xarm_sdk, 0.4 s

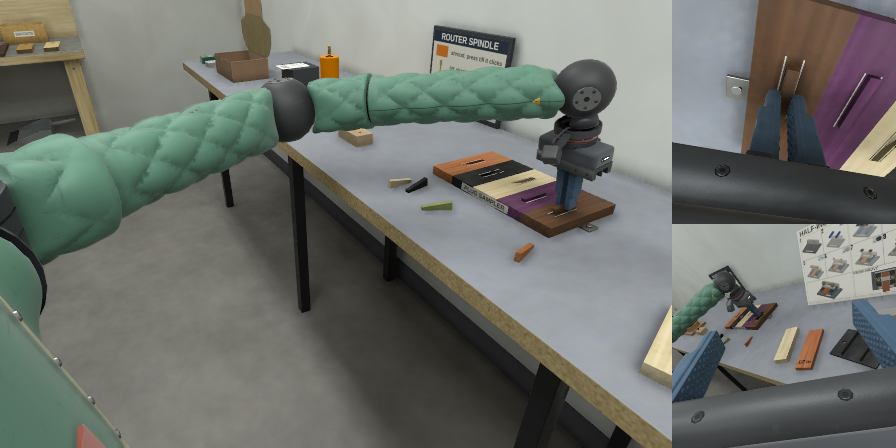R 536 -502 1115, 82 57 -7, 53 -80 -28, 110. L 947 101 862, 18 -1 -98, 8 100 0, 8. Base. Camera 203 -282 1245, 46 73 -51, 84 -54 -1
right.set_servo_cartesian([536.2, -501.8, 1114.6, -103.9, -72.9, -42.2])
right.set_gripper_position(850)
left.set_servo_cartesian([946.7, 101.2, 862.3, 180.0, 10.2, 175.5])
left.set_gripper_position(62)
base.move(0.0, 0.0, 0.0)

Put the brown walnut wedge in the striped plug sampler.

right.set_servo_cartesian([535.6, -501.8, 1114.8, -103.9, -73.0, -42.2])
left.set_servo_cartesian([947.9, 101.2, 839.3, 180.0, 10.1, 175.5])
left.set_gripper_position(0)
